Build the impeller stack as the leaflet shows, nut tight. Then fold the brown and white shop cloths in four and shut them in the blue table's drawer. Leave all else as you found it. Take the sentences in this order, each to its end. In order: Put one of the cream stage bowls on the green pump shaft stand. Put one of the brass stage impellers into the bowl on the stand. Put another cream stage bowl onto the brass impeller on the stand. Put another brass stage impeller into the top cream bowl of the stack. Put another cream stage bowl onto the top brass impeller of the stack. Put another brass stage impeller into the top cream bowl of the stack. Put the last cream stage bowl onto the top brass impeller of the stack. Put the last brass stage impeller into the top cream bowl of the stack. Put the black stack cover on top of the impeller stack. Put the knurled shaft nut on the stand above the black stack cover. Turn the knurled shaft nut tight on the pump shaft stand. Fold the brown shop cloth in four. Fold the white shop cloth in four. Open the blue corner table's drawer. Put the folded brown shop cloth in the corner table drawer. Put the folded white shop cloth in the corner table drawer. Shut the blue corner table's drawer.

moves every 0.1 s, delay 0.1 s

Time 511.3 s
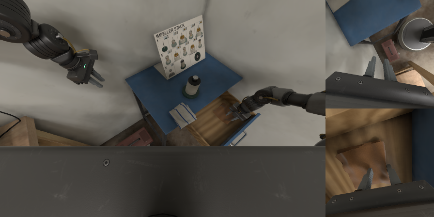C563 R628686326495600505557507418040e648573284 L434602335521597514494516402022e368524294 E500562

R504472488504499502500
R498461487506500504500
R489456488508500506500
R479456489510500507500
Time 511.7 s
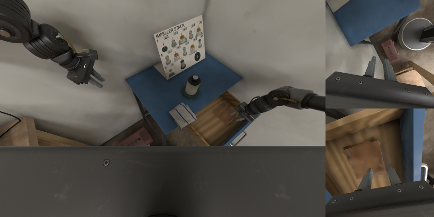C563 R628674322492599512557514419040e655566274 L434602335521597514494516402022e367524294 E500562

R470461490512500509500
R462470490513500510500
R457477487514500511500
R453482486515500512500
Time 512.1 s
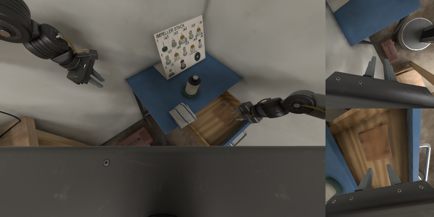C562 R616659318481594528555534423040e661560259 L434602335521597514494516402022e368524294 E500562

R451486485516499512500
R450488484516499512500
R450489484516500512500
R450491485515500512500
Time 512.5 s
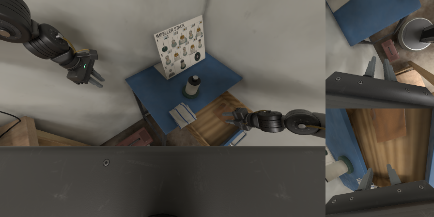C562 R596653312467582547548558434040e662560250 L434602335521597514494516402022e368524294 E500562

R449495486514500511500e494526512
R447502486513500510500e488541522
R448508488512500509500e481554524
R447512488511500509500e473566520
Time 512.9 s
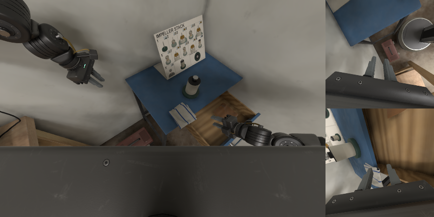C562 R575652307456566561539575446040e660569254 L434602335521597514494516402022e368524294 E500562

R448513488511501508500e468570513
R451512488510501507500
R458510490509500506500
R469508493507500504500
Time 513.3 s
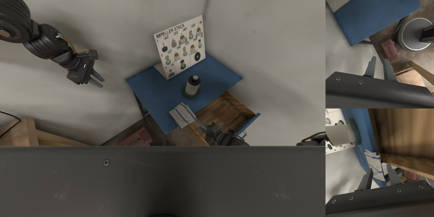C562 R554657302450551570529586458040e646600259 L434602335521597514494516402022e368524294 E500562

R480505496504500503500
R490503497502500501500
R497501499
hold
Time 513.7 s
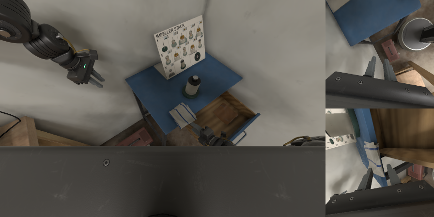C563 R549658301449547572528588462040e642606259 L434602335521597514494516402022e368524294 E500562

hold
hold
R499501502
R497503504
R495505506
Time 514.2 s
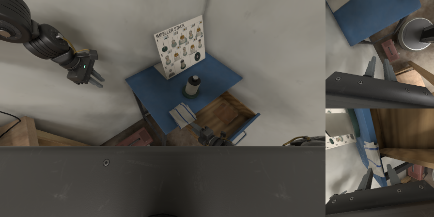C562 R548659302449547572528588462040e642607259 L434602335521597514494516402022e368524294 E500562

R493506509
R492506510
R492505511
R492503511
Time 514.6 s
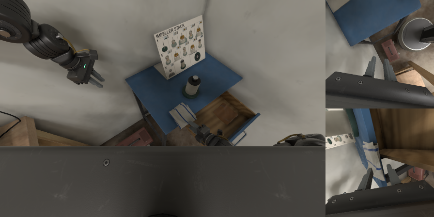C563 R546661305449547572528588462040e639608261 L434602335521597514494516402022e368524294 E500562

R492502512e493503513
R492501511
R492500510
R495500507
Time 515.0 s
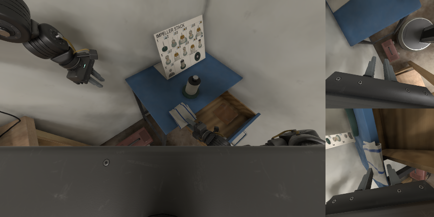C563 R542662310449547572528588462040e637610266 L434602335521597514494516402022e368524294 E500562

R497500505
hold
R499500501
hold
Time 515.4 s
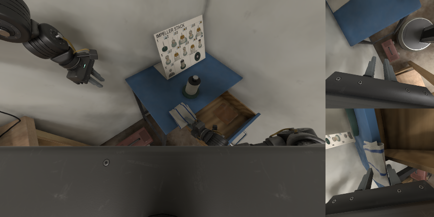C562 R541662312449547572528588462040e635610268 L434602335521597514494516402022e368524294 E500562

hold
hold
R500500499500500500493
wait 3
R500500500500500500493
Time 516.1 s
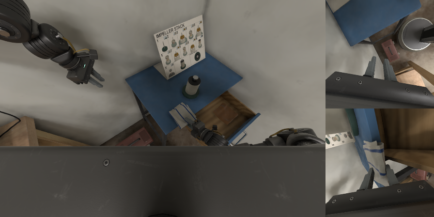C562 R541662311449547572528588462033e635610267 L434602335521597514494516402022e368524294 E500562

hold
R500500500500500500493
hold
R500500500500500500493
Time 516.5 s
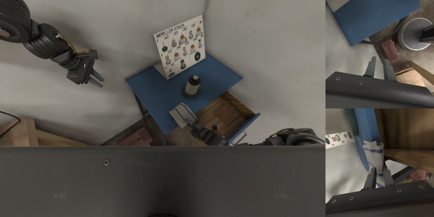C562 R541662311449547572528588462019e635610267 L434602335521597514494516402022e368524294 E500562

hold
R500500500500500500496
hold
R500500500500500500497
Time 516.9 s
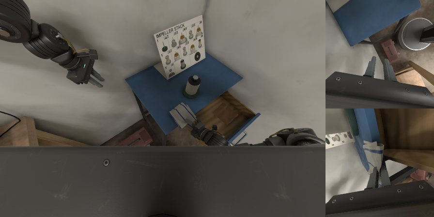C562 R541662311449547572528588462009e635610267 L434602335521597514494516402022e368524294 E500562

hold
hold
hold
R500500500500500500497
R500500500500500500504
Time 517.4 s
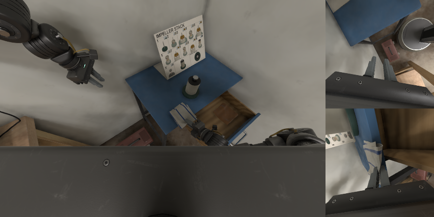C562 R541662311449547572528588462007e635610267 L434602335521597514494516402022e368524294 E500562

R501502500499500500504
hold
R500500500500500500504
hold
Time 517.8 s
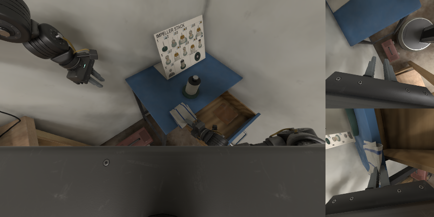C562 R541662312448547572527588462006e636610268 L434602335521597514494516402022e368524294 E500562

R500501500
hold
hold
hold
hold
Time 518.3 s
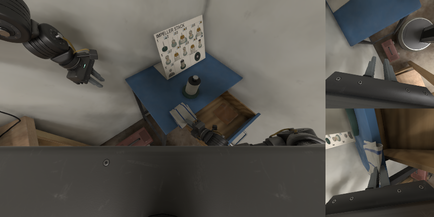C562 R541662312448547572527589462006e635610267 L434602335521597514494516402022e368524294 E500562

R500499500498500499500
R500496501496500497500
R499492502493500495500
R497487503491500493500
R496483504488500491504
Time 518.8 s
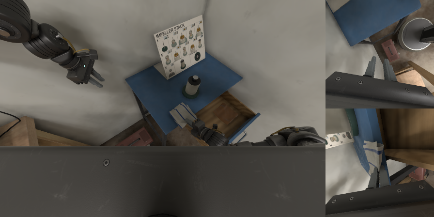C562 R541660312450552570530585458005e636609269 L434602335521597514494516402022e368524294 E500562

R496482503486500490500
R496483502487499492500
R497487502490499494500
R494489500491499495504
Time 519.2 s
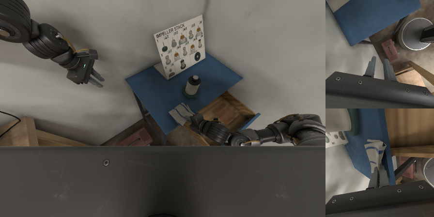C562 R539653313457568559540573445004e636601281 L434602335521597514494516402022e368524294 E500562

R496490499491500494500e475434571
R495491498491499495500e453417582
R503494500492500493500e433402583
R505494501492500493500e422406568
